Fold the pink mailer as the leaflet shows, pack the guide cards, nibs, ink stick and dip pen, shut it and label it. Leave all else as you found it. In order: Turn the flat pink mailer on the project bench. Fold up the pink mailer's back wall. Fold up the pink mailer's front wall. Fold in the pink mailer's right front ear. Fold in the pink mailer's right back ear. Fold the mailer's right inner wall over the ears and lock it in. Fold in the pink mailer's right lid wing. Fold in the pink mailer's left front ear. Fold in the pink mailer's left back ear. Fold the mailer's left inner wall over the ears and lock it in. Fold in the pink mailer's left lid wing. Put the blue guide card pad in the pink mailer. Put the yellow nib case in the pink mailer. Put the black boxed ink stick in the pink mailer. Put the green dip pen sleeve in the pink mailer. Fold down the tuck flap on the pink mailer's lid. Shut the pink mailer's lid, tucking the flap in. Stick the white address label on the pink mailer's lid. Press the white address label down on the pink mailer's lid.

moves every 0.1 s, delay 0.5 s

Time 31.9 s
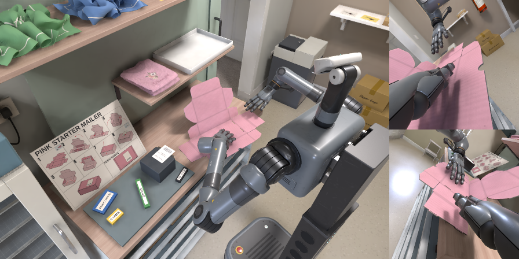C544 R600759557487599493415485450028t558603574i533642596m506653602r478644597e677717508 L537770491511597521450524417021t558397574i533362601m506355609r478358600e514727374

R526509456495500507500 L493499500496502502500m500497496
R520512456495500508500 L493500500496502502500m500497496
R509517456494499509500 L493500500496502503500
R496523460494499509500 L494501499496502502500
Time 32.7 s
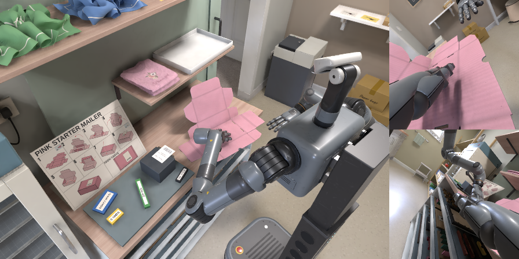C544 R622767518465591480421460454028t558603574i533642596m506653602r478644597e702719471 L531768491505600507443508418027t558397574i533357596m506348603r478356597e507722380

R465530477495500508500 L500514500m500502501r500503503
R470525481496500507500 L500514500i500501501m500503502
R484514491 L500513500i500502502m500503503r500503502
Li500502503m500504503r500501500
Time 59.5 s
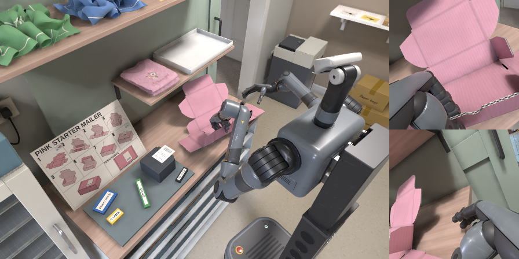C544 R586752576434541436430500572094t517492623i529602625m506602625r483602621e665725507 L538747505528596498569479430000t515476622i523463619m506459620r487453621e534738409

R507501489505500505500 L500501500
R514502477511500510500
R517502473513500511500
R514501473512500511500
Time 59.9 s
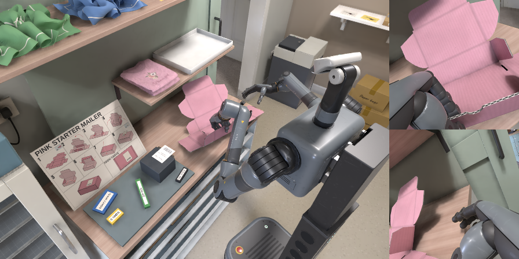C544 R586752576434541436431500572094t517492623i529602625m506602625r483602621e665725506 L538747505528596498569479430000t515476622i523463619m506459620r487453621e534738409

R501501475508499508500
R486501477504498505500
R476501478502497503500
R473500481500497500500 L500502500500500501500
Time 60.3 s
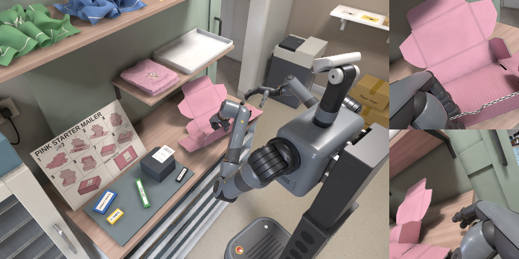C544 R590753570430541441431486571094t517492623i529602625m506602625r483602621e669728500 L538747505528596498569479430000t515476622i523463619m506459620r487453621e534738409

R476499492497497497500 L502510502497500504500
R480498504495497496500 L505519504494500508500
R482499511495497494500 L506522505493500510500e496495509
R481499510494496494500 L506522505494500509500t504478494i499508495e492493509
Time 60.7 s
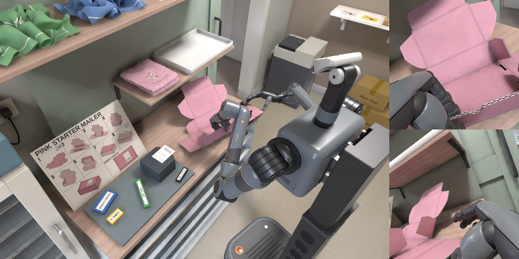C544 R589753561427539444433471568094t517492623i529602625m506602625r483602621e672734489 L538747505528596498569479430000t515476622i523463619m506460620r487453621e534738409

R476498505494496493500 L504514502496500506500e493495506
R471499500493495491500 L501506499
R467499499493495490500t503504502
R470499500493495491500
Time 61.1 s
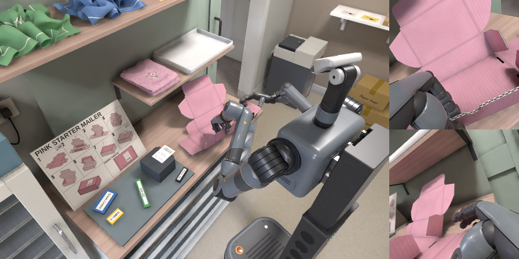C544 R578753557431540439428477566094t517491623i529602625m506602625r483602621e668735491 L539753506520598492570480432000t515476622i523463619m506460620r487453621e534738410

R479502498494497494500t507506503 Lm500502500
R487505496t509507503i500496501m500498500
R491506495t509515505i499491502m500496500
R491506495t509524506i499487503m500493500 L501506501
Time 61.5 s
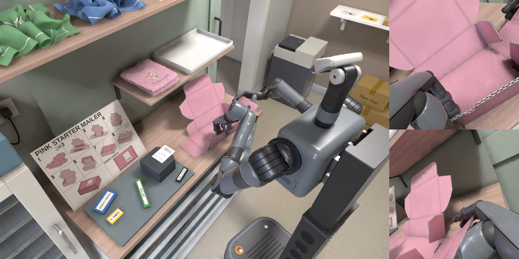C544 R568752559441541430421491561096t513488622i529602625m506602625r483602621e662731500 L540756507512599488572483432000t516476622i523463619m506460620r487453621e531736413

Rt509521506i499491502m500496500
R491506495i499491500m500496500r501492500
Rt511513505i500495500m500498500
R492506495496503498500t511510505i500499500m500499500r501493499
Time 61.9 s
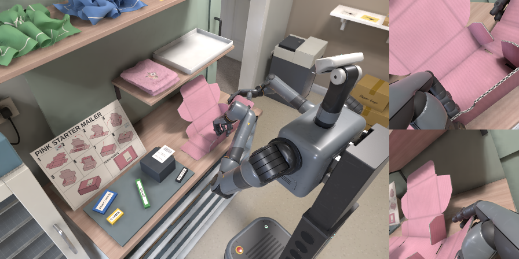C544 R564751560446542427418495557096t507486620i529601625m506601625r483602621e656727506 L540756506512599488572483432000t516476622i523463619m506461620r487453621e531736413

R495503495500505503500t511507504i500502500r500497500 Li499510494m500501498
R500501494504507508500t511504503i500502499r500498500
R504499494507509511500t509503502i501506499m500504500r499509500
R508498495508510512500
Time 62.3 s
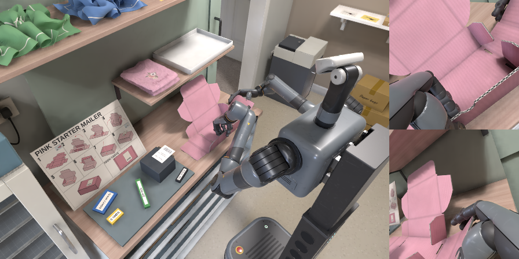C544 R564751560447542427418495557089t505490620i528593626m506598625r483597622e656728506 L540756506512599488572483432000t516476623i523463619m506461620r487453621e531736413

R510497497509509513500t504500500i500504500 L502505500
R510496499510508513500i500502500 L502506500
R509496500510508513500t502498500i500497500m500497500r501491500
R509496501510508513500t501498500i500496500
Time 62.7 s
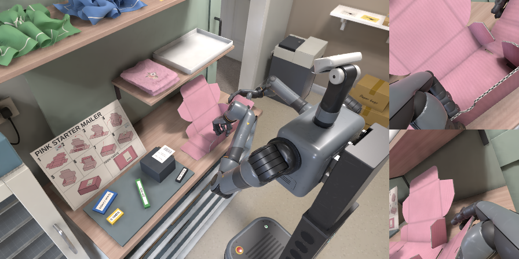C544 R563750559439541432422484560087t512493623i528595625m506597625r483593621e657730503 L540756507513598488572482433000t516476623i523463619m506461619r487453621e531736413

R509496501510507513500 Lm500500501
R509496500510507513500i500503500m500503500r499507500
R508496500510507513500i500505500
R507497500510506513500t500499500r499508500
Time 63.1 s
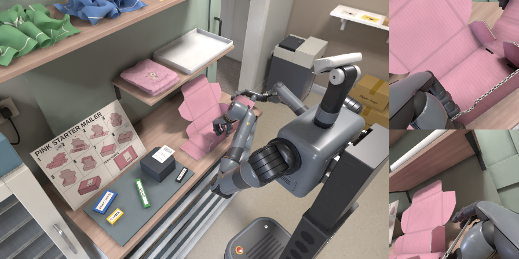C544 R567748558424536446435460564090t516494624i529601625m506601625r483601621e660736493 L540756506513598488572483433000t516476623i523463619m506461619r487453621e531736413

R507497500511506513500r500505499
R506496501511506514500e490503494 L501505501
R506497500510506513500e494501498
R507497500510506513500r500499500e496500500
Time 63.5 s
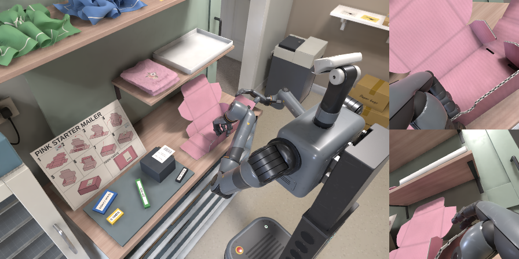C544 R570746559414529458450441563089t517492624i528598625m506599625r483595621e658740484 L540756506513598488572483433000t516476623i523464619m506461620r487453621e531736413

R507497501510506513500e496500502
R506497501510506513500t501502501e495500504
R506497501510506513500e491499504
R506497501510504512500
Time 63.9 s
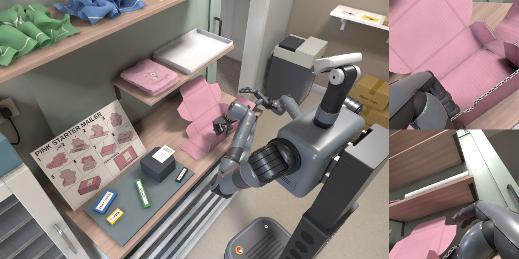C544 R573743559405514472473421555095t516490623i529602625m506602625r482604621e653742479 L540756506513598488572482432000t516476623i523464619m506461620r487453621e531736413

R501499502508496508500t500503501r500499500
R497500504507488505500t500504501
R496500506506484503500
R495500504504486502500
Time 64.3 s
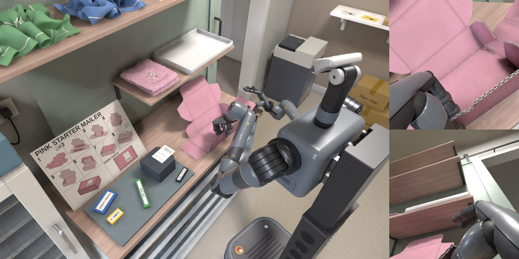C544 R577741559402497483495410543095t517490623i529601625m506602625r482603621e651742480 L540756506513598488572482432000t516476623i523464619m506461620r487453621e531736413

R488501500499491503500
R482502497494498503500
R483503496492505503500
R485504494492511503500t500501500
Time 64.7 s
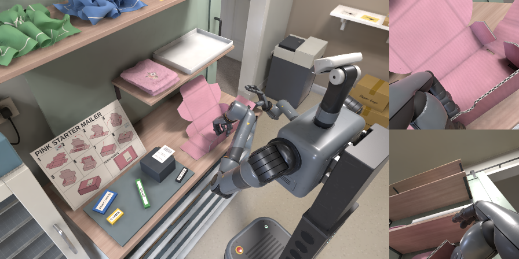C544 R577740559404488476504406533094t517491623i529601625m506602625r482602621e646739488 L540756506513598488572482432000t516476623i523463619m506461620r487453621e531736413

R483505491490515504500 L501506499
R481505487487516505500t500501500 L499505497
R481505485487513506500 Lt504476493i500505497
R481505483
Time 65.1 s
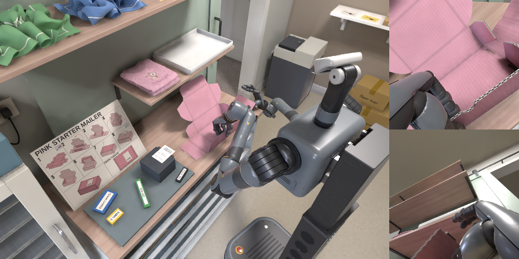C544 R573740560408484465503406534093t517493623i529601625m506602625r482602621e641734498 L540756507513598488572482432000t516476623i523464619m506461620r487453621e531736413

Rt500501500
hold
R483504486
R488502490490509506500
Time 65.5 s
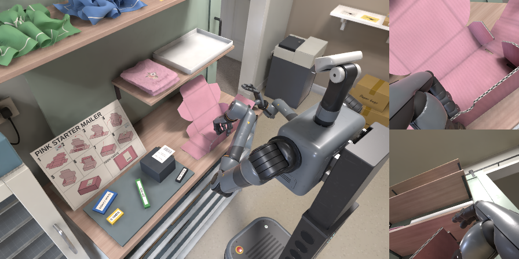C544 R573740562405486474505406534093t517492623i529601625m506602625r482602621e642737493 L541756507512598487571482432000t515477623i523464619m506461620r487453621e531736413

R493500495493507505500t501500500 L499506497
R499497501495505504500
R503497506496502501500t502501500 L499506498t502477493i499508496m500501499
R501499508493499496500t502504501
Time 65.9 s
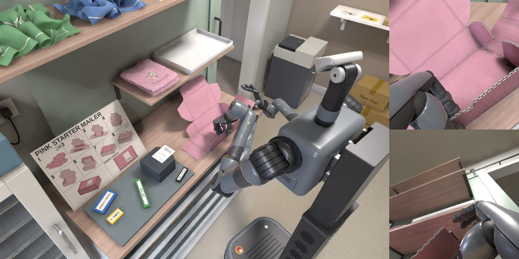C544 R572740562405487473503406534092t516493623i529601625m506602625r482602621e642737492 L541756507512598487571482432000t516476623i523463619m506461620r487453621e531736413

R497500508489496492500 L499505498
R494501506488494490500e511499502 L499503498
R493501506488492490500e511497506 L499501498
R493501506488492490500
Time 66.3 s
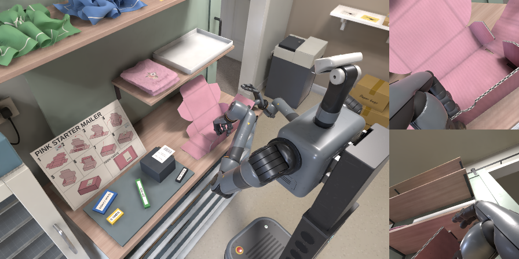C544 R572739561405487472502406534093t516492623i529601625m506602625r482602621e642737493 L541756507513598488572482433000t517475623i523462620m506460621r487453621e531736413

R492500506489492489500 L499501499
R491501505490491489500
R491501504490491489500
R491503504490492488500
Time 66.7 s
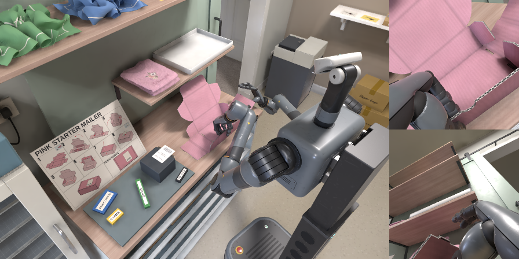C544 R571739564407495465487412546092t517494623i529601625m506602625r482602621e645736494 L541756507513598488572482433000t517475622i523462620m506460621r487453621e531736414

R490503504490492487500 L499501498
R490504502491492487500
R490504500492493486500 L500502499t501478494i499509495m500502499
R490505500493493486500 L500504499
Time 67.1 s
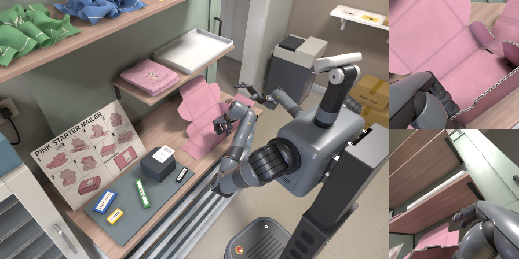C544 R568740566412504452466425557091t517494623i529601625m506602625r482602621e648734498 L541756507513598488572482433000t516475622i523462620m506460621r487453621e531736414

R489506500493493486500t500502500 L500506499
R488506500493493486500 L500507499
R488507499494493485500
R490508497496493485500
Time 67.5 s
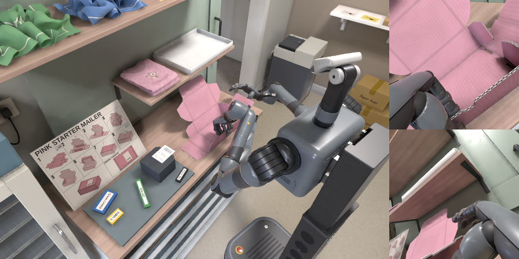C544 R564742567421513440445442561091t517494623i529601625m506602625r482602621e649730504 L540756507513598488572482433000t516475622i523462620m506460621r487453621e531736414

R491508496497493484500
R491509495498493484500
R491509494498493484500
R492509495498495484500e499489509
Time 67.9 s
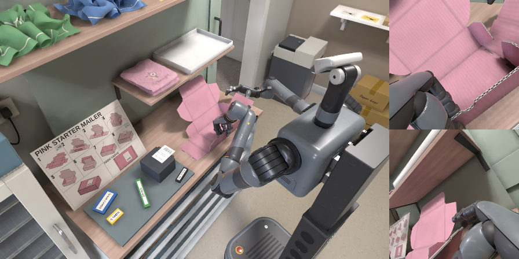C544 R560745566432522430428463558091t517494623i529601625m506602625r482602621e648726509 L540756507513599488572483433000t516476623i523463620m506460621r487453621e531736413

R494508496499497485500
R497505498500499491500
hold
hold
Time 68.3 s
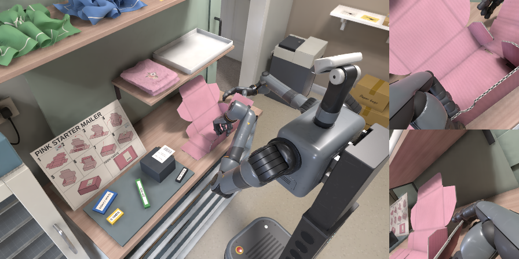C544 R556749564447534422415484551090t517495623i529601625m506602625r482602621e646721514 L540756507513598488572483433000t516476623i523463620m506460620r487453621e531736413

R500500500t502501501 L500506499
R503500499500502500500 L500503499499502500500
R506501497499504500500t502501500 L501501499499504500500
R509501495500506500500 L501501499500507500500
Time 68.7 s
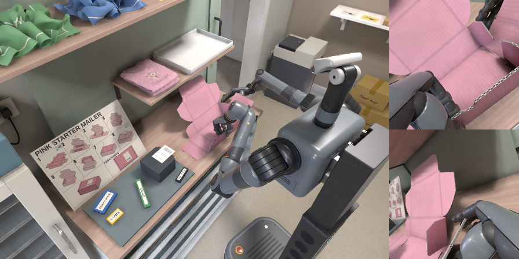C544 R555752562457541420412500547090t517495623i529601625m506602625r482602621e645717517 L540756507513598488572483433000t516476623i523463620m506460620r487453621e531736413

R510500493500507500500 L501501499500510500500
R511501492500507500500 L501501499500511500500
R510501492500506500500 L501502500500511500500
R506500495500504501500 L501502500499507500500t501478493i499510494m500500499
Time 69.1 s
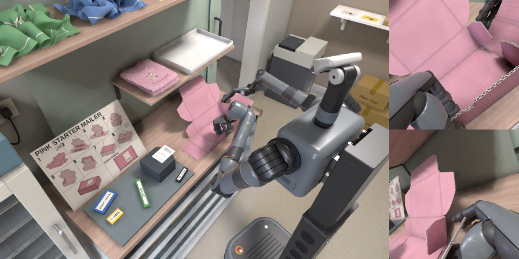C544 R556752562456541420413500549089t517496624i529601625m506602625r482602621e646718517 L540756507513598487571482431000t516476623i523462620m506460621r487453621e531736414

hold
hold
L500502500500501499500
hold
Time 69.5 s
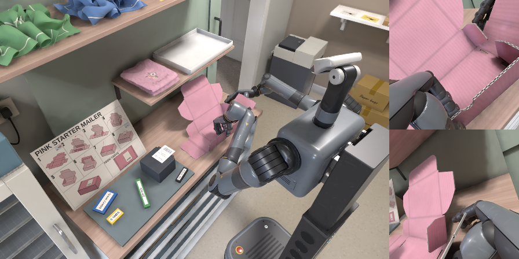C544 R560752559448541425418500557088t517497623i529601625m506602625r482602621e657722512 L541756506511598486561483422000t516476623i523462620m506461620r487453621e529735412

hold
L500500500500500500500
hold
hold
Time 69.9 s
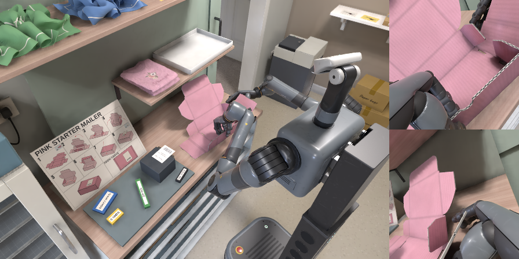C544 R561752559446541426419499559089t517497623i529601625m506602625r482602621e660724509 L541756507510598485558482420000t516476623i523462620m506461619r487453621e528735412

hold
hold
L500501500499501500500
L501501501
L501501501499501500500
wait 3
R491499498500498500500 L500503500499501499500
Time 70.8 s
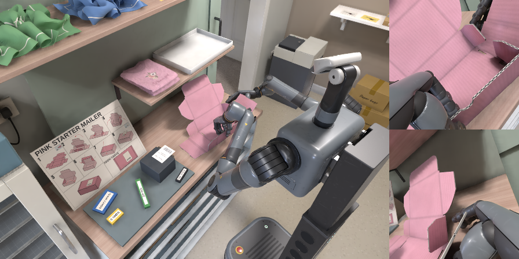C544 R561752559446541426419499559089t517496623i529601625m506602625r482602621e660724509 L541756506510598486558482420000t516476623i523462620m506461619r487453621e528735411

R481499496500495500500t502500500i500501500 L500504501498501498500
R476500496500494499500 L499505501497500498500
R476501496500494499500 L499506501497500498500
R477501497500494500500 L499507501497500498500
R479501496499494500500 L500508501497501498500
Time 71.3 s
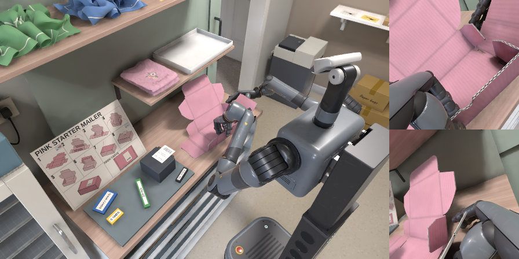C544 R561752559446541426419499559089t517496623i529601625m506602625r482602621e660724509 L541756507510598485557482420000t516476623i523462620m506461619r487453621e528735412

R486501492 L501508500497501498500
R495501489
R504501486500500500500t500500501 Lt503475492i500506496
R508501483500500500500
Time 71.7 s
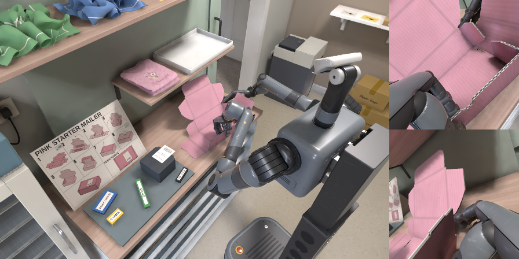C544 R553752557453541422414500552090t518495623i529601625m506602625r482602621e651722513 L541756507513598483557479420000t516476623i523462620m506461619r487453621e528735413

R510502481500501499500t500499500
R510503481500501499500i500495501
R511504481i499494502
R511502484499500499500i499494501
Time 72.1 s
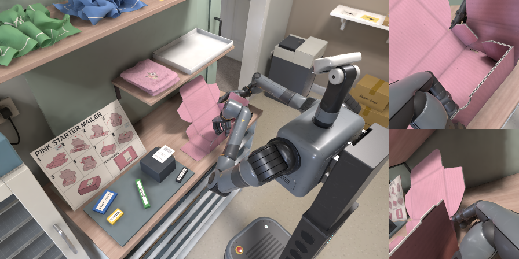C544 R549751556456540420412500548089t518497623i529603625m506602625r482602621e646721514 L540757507515597480556475421000t516477623i523463619m506461619r487453621e529734414

R508503489t501498500
Rt499496500i499494501
Rt499495500i499494501
Ri499494501 Lt503475493
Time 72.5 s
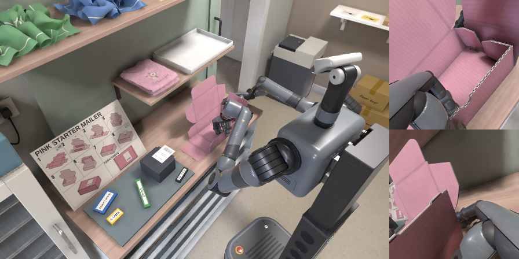C544 R553751550453541422414499551089t517498624i529605624m506602625r482602621e656725509 L540757507515597480556475421000t517476622i523462620m506461619r487453621e529734414

R499504495i500495500
R496504492500498500500i500497500
R492504490500497500500
R491502491500499499500i500498500
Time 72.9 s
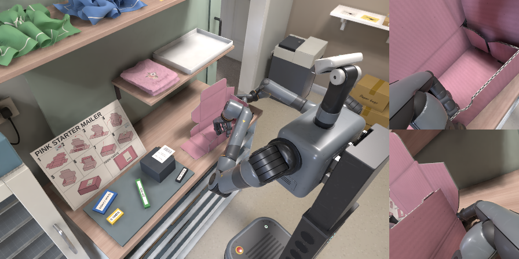C544 R556751547452541422415500552092t518494623i529603624m506602625r482602621e660726507 L541757506515597479556474421000t516478622i523463619m506461619r487453621e529735414

R492502491500502499500i500496501
R495502493500503500500i500498501
R497503494500504500500
R500504496500510500500t503503501e518504488
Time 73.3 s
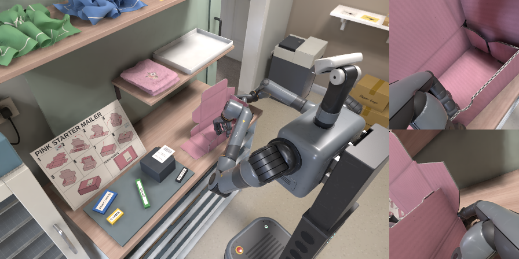C544 R556751546453541422414500552094t517491623i529601624m506602625r482602621e660726506 L541757506515597479556474421000t516478622i523464619m506461619r487453621e529735414

R504504497500516501500i500498501e527505481
R504504496499518501500t504504502
R503504496499517501500t505504502
R502504496500517500500i500498501
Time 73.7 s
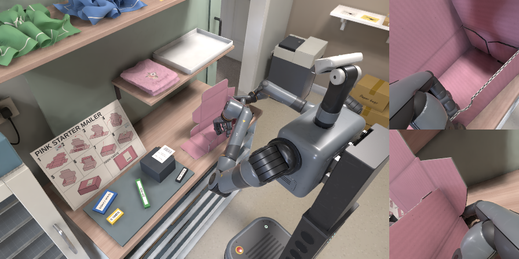C544 R554751544452541423415500553096t515489622i529601624m506602625r482602621e661727506 L541757506515597479555474421000t516478622i523464619m506461619r487453621e529735414

R501504496500517500500t506503501
R499503495500512501500t507503501i500501500
R495503493
R493504493499503501500t508503502
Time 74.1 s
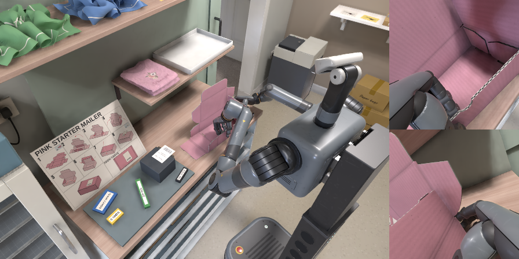C544 R556751545439541432425500567095t514490622i529602625m506602625r482602621e669728501 L541757506515597479555474421000t516478622i523464619m506461619r487453621e529734414

Ri500501500
Rt509503502
Rt506504502i500499500m500497500r500496500
R498502492501504501500t504508501i499493500m500492500r501490500
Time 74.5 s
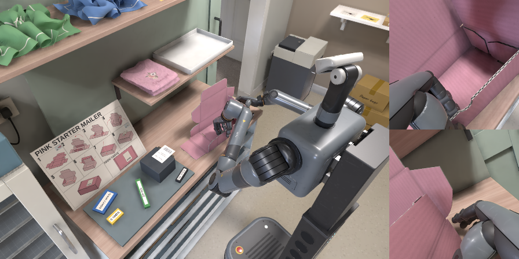C544 R558751547428542445439500579094t514491623i528600625m506602625r482602621e676728496 L541757506515597479555474421000t516478622i523464619m506461619r487453621e529734414

R501500490503504502500t503511501i499489500m500488500r501487500
R501500489505503504500t503511500i499490499m500488500r501487500
R499501489507503505500t504510500i499491499m500488500r501487500
R498501489509502507500t504511500i499490500m500488500r501487500
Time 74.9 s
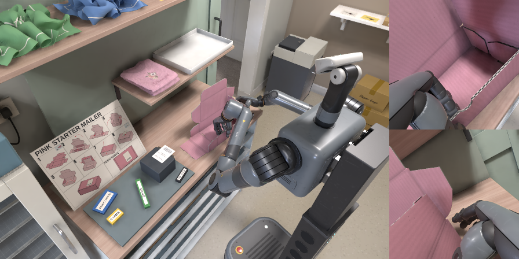C544 R558751547428541444439499579093t514492623i529601625m506602625r482602621e676728495 L541757506515597479555474421000t516478622i523464619m506461619r487453621e529734414

R498500489511501508500t504513500i499488500m500488500r501488500
R498500488513501508500t504513501i499488500m500488500r501490500
R498500488515501509500t504512501i499489500m500495500r500496500
R498501488515500509500t504511501i500495500m500495500r500497500
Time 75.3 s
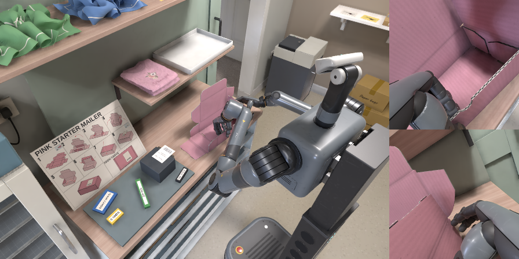C544 R560750545426541447439494579074t513500623i528590625m506590625r484589621e678729493 L541757506515597479556475421000t516478622i523463619m506461619r487453621e529734414

R498501488515499508500t504499500i500499500m500499500
R497501489516498508500t504510499i499492499m500494499
R496500489516497508500t504520495i499484497m500492498
R495499489516494508500t504526493i498480495m500490497
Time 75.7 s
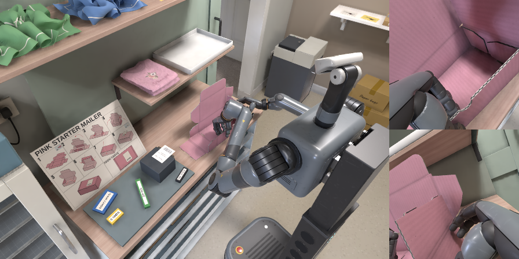C544 R562748542422542453441474576048t513512623i526577625m506575625r485574621e679732486 L540757506515597479556475421000t516478622i523463619m506461619r487453621e529734414

R494498489516492507500t503519494i499484496m500495498
R494499489516491506500t499486504i500503501m500506502
R495501489516490506500i501509502
R494501490510493504500i501511503
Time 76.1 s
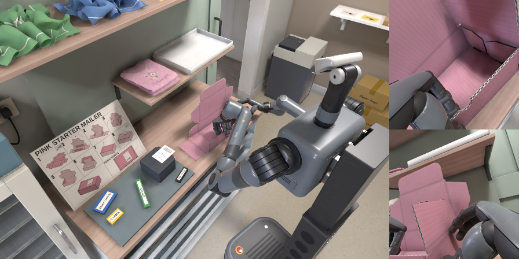C544 R563748540418542461444452568035t515521623i526574625m506572625r485571621e676737477 L540757506515597479556474421000t516478622i523463619m506461619r487453621e528734414

Rt501486503i501508502
Rt503484504
R499501501500500500500t504483504 L499501501
Rt505483503
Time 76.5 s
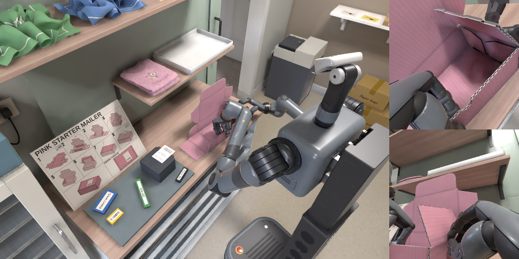C544 R564747539415541466447430548004t519542618i525562622m506564623r485571621e670740475 L540757506515597479556475421000t516478622i523463619m506461619r487453621e528734414

Rt505489501i500500499
Ri500499500
Rt503496501i500498500
R498502497501499500500t503498501
